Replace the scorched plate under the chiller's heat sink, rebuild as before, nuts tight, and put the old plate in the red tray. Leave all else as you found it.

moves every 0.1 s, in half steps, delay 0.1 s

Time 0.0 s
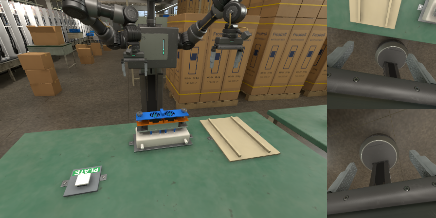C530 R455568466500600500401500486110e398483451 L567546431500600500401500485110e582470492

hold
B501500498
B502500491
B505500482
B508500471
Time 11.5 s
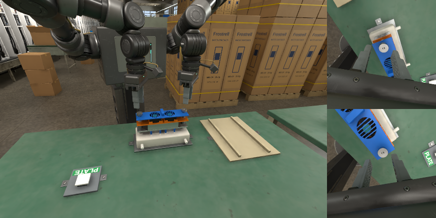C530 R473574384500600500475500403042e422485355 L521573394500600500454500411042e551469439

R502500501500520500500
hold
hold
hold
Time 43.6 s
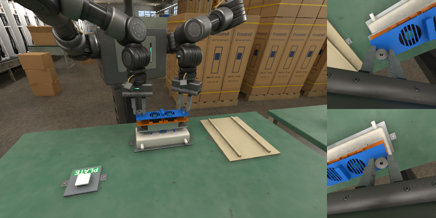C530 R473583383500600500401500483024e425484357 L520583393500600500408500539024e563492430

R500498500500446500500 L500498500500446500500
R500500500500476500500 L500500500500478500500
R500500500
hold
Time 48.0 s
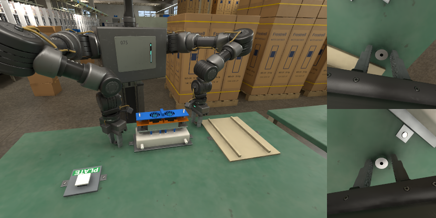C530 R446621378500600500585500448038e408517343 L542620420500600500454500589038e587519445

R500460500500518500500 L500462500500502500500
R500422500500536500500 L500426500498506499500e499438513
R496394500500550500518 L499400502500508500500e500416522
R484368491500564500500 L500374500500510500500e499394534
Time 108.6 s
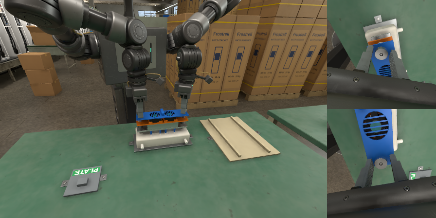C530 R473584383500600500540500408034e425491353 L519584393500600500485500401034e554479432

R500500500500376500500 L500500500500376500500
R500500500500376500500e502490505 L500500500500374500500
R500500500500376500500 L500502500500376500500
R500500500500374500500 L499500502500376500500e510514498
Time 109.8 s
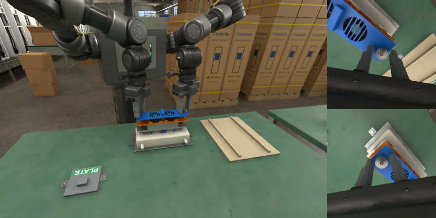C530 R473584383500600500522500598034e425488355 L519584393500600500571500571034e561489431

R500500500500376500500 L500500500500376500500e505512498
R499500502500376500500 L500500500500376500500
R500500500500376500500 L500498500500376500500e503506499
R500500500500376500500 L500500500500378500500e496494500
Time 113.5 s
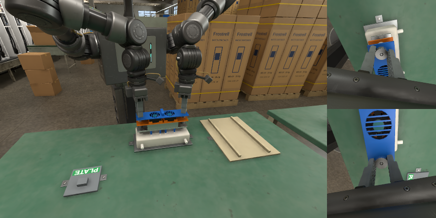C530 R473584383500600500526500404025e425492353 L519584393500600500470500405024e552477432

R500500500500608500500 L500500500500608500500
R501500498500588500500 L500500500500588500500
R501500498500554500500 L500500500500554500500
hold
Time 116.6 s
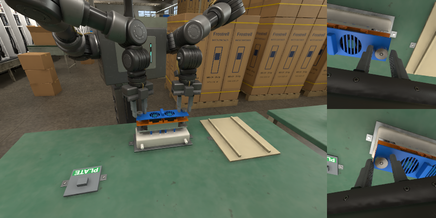C530 R473584382500600500568500573035e425489355 L520584393500600500597500526034e560487431

R499500502500374500500 L499500502500374500500
R499498502500376500500 L500500500500376500500
R500498500500378500500e500492504 L500500500500378500500e506516496
R500500500500376500500 L500500500500378500500
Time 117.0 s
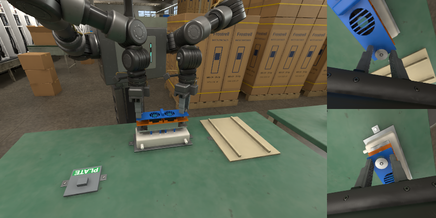C530 R473584383500600500490500600035e425487355 L520584393500600500545500589034e562491431

R500500500500376500500 L499500502500376500500
R500500500502378501500e500492504 L500500500500376500500e505512498
R500500500502376501500 L500498500500376500500e496492500
R500500500500384500500 L500500500500384500500
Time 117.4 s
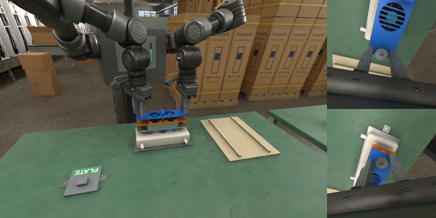C530 R473584383500600500420500560035e425486356 L520584393500600500464500593034e563494430

R499498502500400500500 L499500502500400500500e498500499
R500500500500430500465 L500500500500430500465
R500500500500464500500 L500500500500464500500
hold
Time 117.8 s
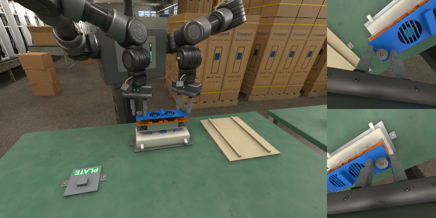C530 R473584383500600500400500504030e426485357 L520584393501600500418501557034e563493430

hold
hold
hold
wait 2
R500500500500516500500 L500500500500516500500
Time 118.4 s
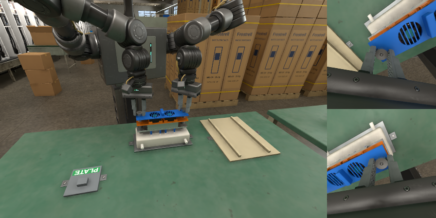C530 R473584383500600500400500502024e426485357 L519584393500600500417500555024e563493430

R500500500500544500500 L500500500500546500500
R500500500500578500500 L500500500500578500500
R502500501500604500500e499502497 L500500500500604500500e492482503
R502500501500618500500 L500500500500618500500
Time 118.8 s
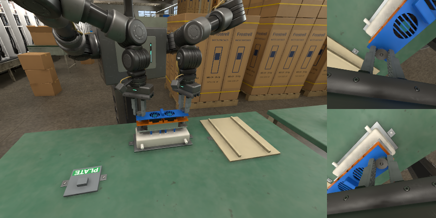C530 R473584383500600500407500537024e426486356 L519584393500600500442500581024e563493430

R502500501500622500500 L500500500500622500500
R502500501500624500500e498508495 L500500500500624500500
R502500501500624500500 L500500500500624500500
R502500501500624500500 L500500500500624500500e486478503
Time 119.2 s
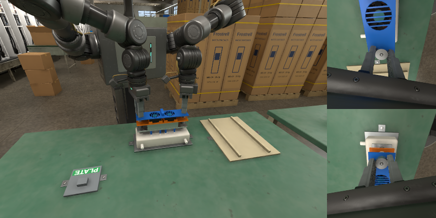C530 R473584383500600500464500593024e425487356 L519584393500600500520500598024e561489431

R503500499498624499500e501502498 L500500500500624500500
R503500499498624499500 L500500500501624498500
R503500499498624499500 L500500500501624498500
R503500499498624499500 L500500500500624500500
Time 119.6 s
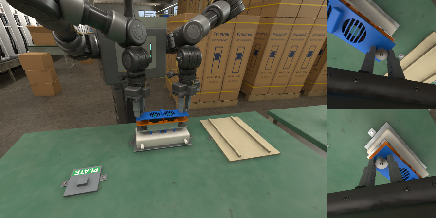C530 R473584383500600500545500589024e425488355 L519584393500600500586500551024e559485431

R503500499500626500500e500502500 L500500500500626500500e486480503
R501500498500626500500 L500500500500626500500
R501500498498624499500 L500500500500624500500
R501500498499624502500 L500500500500624500500
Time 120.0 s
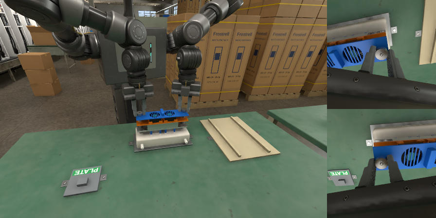C530 R473584383500600501597500526024e425489354 L519584393500600499595500470024e556482432

R501500498499624502500e503504499 L500500500500624500500e482480501
R501500498500624500500 L500500500500624500500
R501500498500624500500 L500500500500624500500
R501500498499624502500 L500500500501624498500
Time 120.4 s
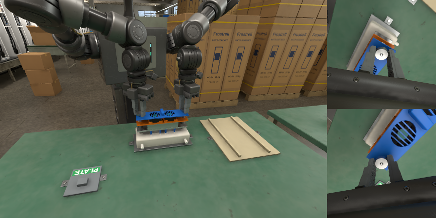C530 R473584383500600500584500446024e425490354 L519584393500600500542500409024e554479432

R501500498499624502500e502502501 L500500500501624498500e496496500
R501500498500624500500 L500500500500624500500
R501500498500624500500 L500500500500624500500
R500500500500616500500 L500500500500616500500
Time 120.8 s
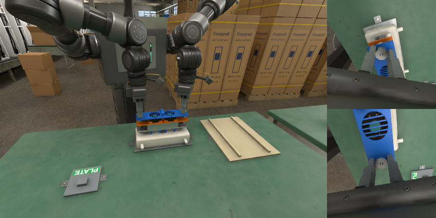C530 R473584383500600500516500401024e425492353 L519584393500600500460500408024e552477432

R500500500500600500500e501502498 L500500500500598500500
R500500500500570500500 L500500500500570500500
R500500500500536500500 L500500500500536500500
hold
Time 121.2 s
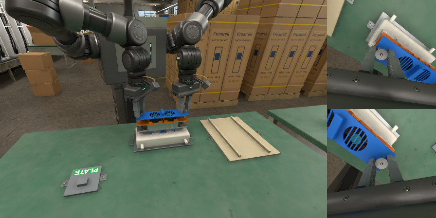C530 R473584383500600500457500409024e425493353 L519584393500600500415500447024e550475432

hold
hold
R500500500500498500510 L500500500500500500511
hold
R500498500 L500498500
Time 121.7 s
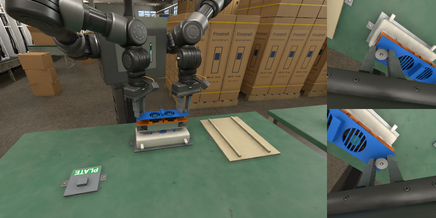C530 R473584383500600500456500410024e425493353 L519584393500600500414500448024e550475432

hold
hold
R500500500
R500500500500484500500 L500500500500484500500
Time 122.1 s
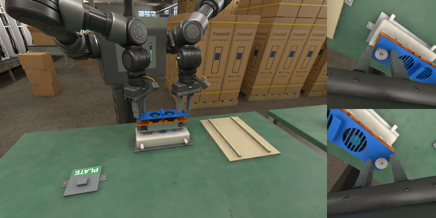C530 R473584383500600500456500410034e425493353 L519584393500600500414500448035e550475432

R500500500500456500500 L500500500500454500500
R500500500500422500500 L500502500500422500500
R500500500500396500500e502492505 L500500500500396500500e512512498
R500500500500384500500 L500500500500382500500
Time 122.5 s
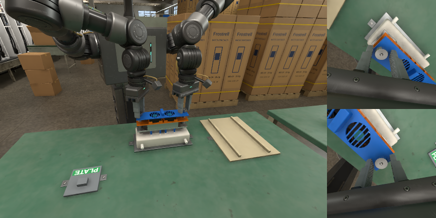C530 R473584383500600500482500402034e425493353 L519584393500600500432500427035e551476432

R500500500500378500500 L500500500500376500500
R499500502500376500500 L500500500500376500500
R500500500500376500500e502490505 L500500500500376500500e513514499
R500500500500376500500 L500500500500378500500
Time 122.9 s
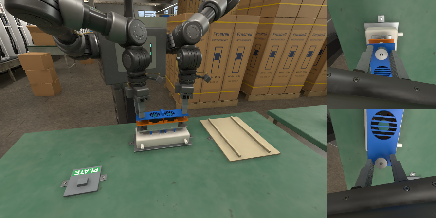C530 R473584383500600500558500419034e425492353 L519584393500600500506500400035e554480432

R500500500500378500500 L500498500500378500500
R499500502500376500500 L500500500500376500500
R500500500500376500500e500490504 L500500500500376500500e512516498
R500500500500376500500 L500500500500376500500
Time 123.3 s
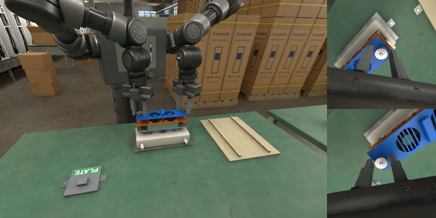C530 R473584383500600500599500489034e425490354 L519584393500600500578500437035e557483431

R500500500500376500500 L499500502500376500500
R499500502500376500500 L499500502500376500500
R500500500500376500500e500490504 L500500500500378500500e508514497
R500500500500376500500 L500500500500378500500
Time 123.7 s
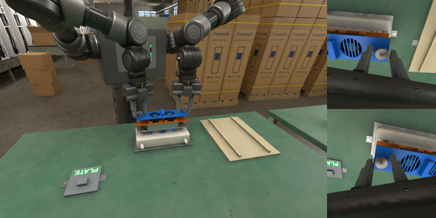C530 R473584383500600500575500566034e425489355 L519584393500600500599500516035e560487431

R500498500500376500500 L500500500501376498500
R500498500500376500500 L499500502501374498500
R500500500500376500500e498490504 L500500500500376500500e508516497
R500500500500376500500 L500500500500376500500
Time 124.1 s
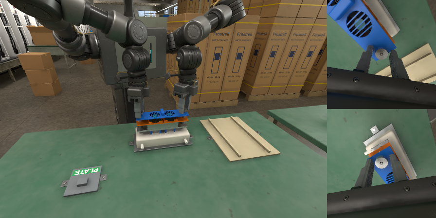C530 R473584383500600500501500600034e426488355 L519584393500600500555500584035e561490430

R500500500500376500500 L500500500500376500500
R500500500502376501500e498494504 L499500502500376500500e506516496
R500500500502376501500 L500500500500376500500
R500498500500386500500 L500500500500386500500e497492501
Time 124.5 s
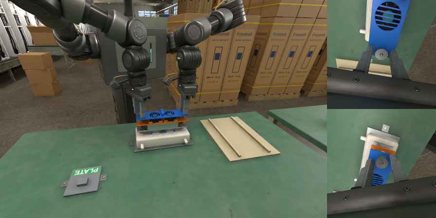C530 R473584383500600500426500567034e426486356 L519584393500600500474500596035e563493430

R499498502500402500500 L500500500500402500500
R500500500500430500465 L500498500500430500465
R500500500500464500500 L499500502500464500500
R500500500 L500500500
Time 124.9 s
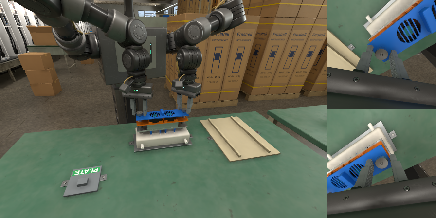C530 R473584383500600500400500507034e426485357 L519584393500600500420500560035e563493430

hold
hold
hold
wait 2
R500500500500516500500 L500500500500516500500e495490502
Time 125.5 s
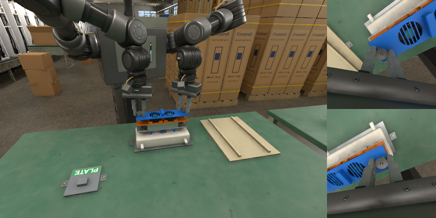C530 R473584383500600500400500502024e426485357 L519584393500600500417500556024e563494430

R500500500500546500500 L500500500500544500500
R502500501500578500500e501504498 L500500500500578500500
R502500501500604500500 L500500500500604500500
R502500501500618500500e499502497 L500500500500618500500
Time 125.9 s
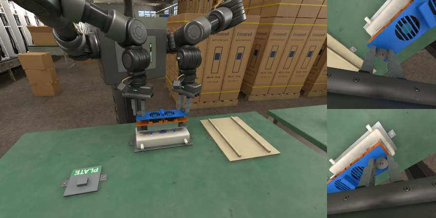C530 R473584383500600500404500529024e426486356 L520584393500600500434500575024e562492430

R502500501500622500500 L500500500500622500500
R502500501500622500500 L500500500500624500500e488480502
R502500501500624500500 L500500500500624500500
R502500501500624500500e499504497 L500500500500622500500
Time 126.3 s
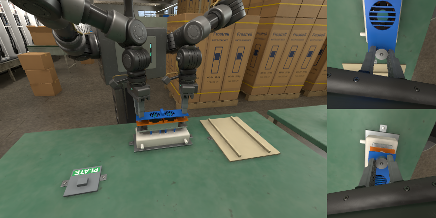C530 R473584383500600500455500589024e425487356 L520584393500600500510500600024e561489431

R503500499500624500500 L500500500500624500500
R503500499498622499500 L500500500500624500500e486480503
R503500499498624499500 L500500500500626500500
R503500499498624499500 L500500500500624500500
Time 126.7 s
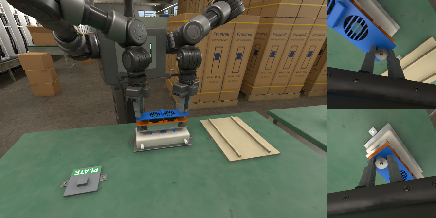C530 R473584383500600500536500593024e425488355 L519584393500600500580500559024e559485431

R501500498498626499500e499504497 L500500500500624500500e486482503
R501500498498624499500 L500500500500622500500
R501500498498624499500 L500500500500622500500
R501500498500624500500e501504498 L500500500500624500500e484482502
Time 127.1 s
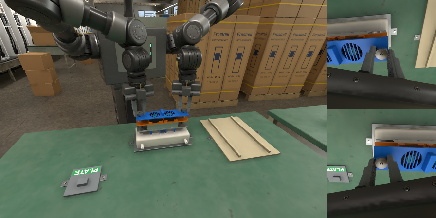C530 R473584383500600500593500536024e425489354 L519584393500600500598500480024e556482432

R501500498500624500500 L500500500500624500500
R501500498500624500500 L500500500500624500500
R501500498500626500500 L500500500500624500500e481482503
R501500498500624500500 L500500500500626500500e493492501
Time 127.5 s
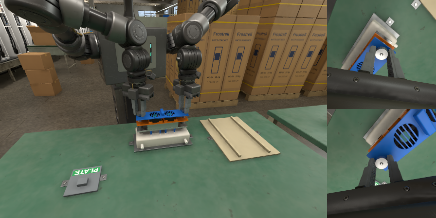C530 R473585383500600500589500455024e425491354 L519584393500600500552500414024e553479432

R501500498500624500500 L500500500500626500500
R501500498500624500500e504502502 L500500500500624500500
R501500498500624500500 L500500500500624500500
R500500500500616500500 L500500500500614500500
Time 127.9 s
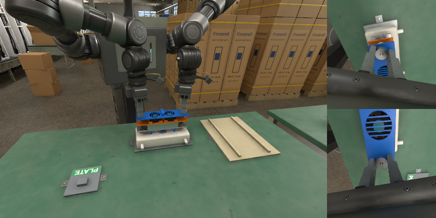C530 R473585383500600500526500403024e425492353 L519584393500600500470500405024e551477432

R500500500500600500500 L500500500500600500500
R500500500500570500500 L500500500500570500500
R500500500500536500500 L500500500500536500500
hold
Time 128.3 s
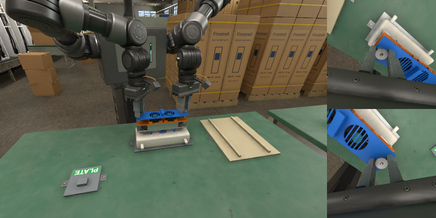C530 R473585383500600500461500408024e425493353 L519585393500600500417500444024e549474432

hold
R500500500500500500511 L500500500500500500511
hold
hold
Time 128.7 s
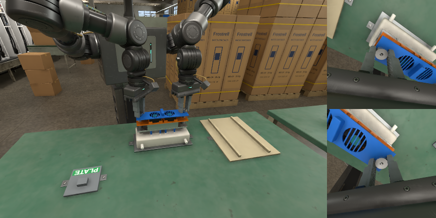C530 R473585383500600500456500410025e425493352 L519585393500600500415500448024e548474432

hold
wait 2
R500500500500494500500 L500500500500496500500
R500500500500470500500e500492504 L500500500500470500500
R500500500500440500500 L500500500500438500500
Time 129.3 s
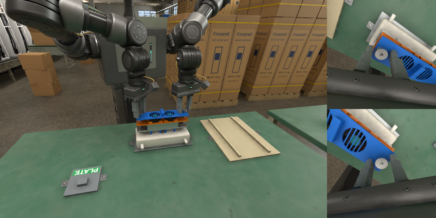C530 R473585383500600500457500410035e425493352 L519585393500600500415500447035e548474432

R500498500500408500500 L500500500500408500500
R500498500500388500500 L500500500500390500500
R500500500500378500500e503492503 L500500500500380500500
R500500500500376500500 L500500500500376500500
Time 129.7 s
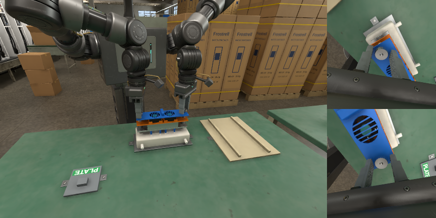C530 R473584383500600500510500400035e424492353 L519585393500600500455500411035e551477432

R500500500500376500500 L500500500500374500500e513514499
R499500502500378500500 L500500500500376500500
R500500500500376500500e502490505 L500498500498376499500
R500500500500376500500 L500498500498376499500
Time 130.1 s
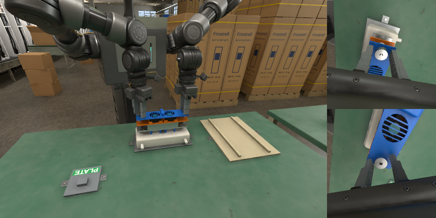C530 R473585383500600500580500441035e425491354 L519585393500600500536500407035e555480432

R500500500500374500500 L500500500500376500500
R499500502500376500500 L499502502500376500500
R500500500500378500500e502490505 L500500500500378500500e510514498
R500500500500376500500 L500500500500376500500
